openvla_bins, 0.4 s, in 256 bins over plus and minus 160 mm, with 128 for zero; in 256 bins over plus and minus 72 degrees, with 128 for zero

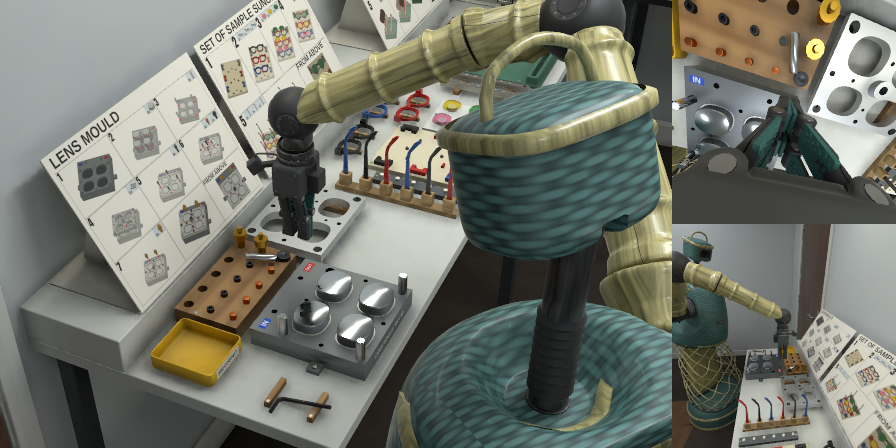R -68 6 1667, 0 81 59, 41 -54 74, 0. Base. Camera 1115, -1 -81 -59

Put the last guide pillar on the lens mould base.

119 129 138 128 118 121 91 128 128 128
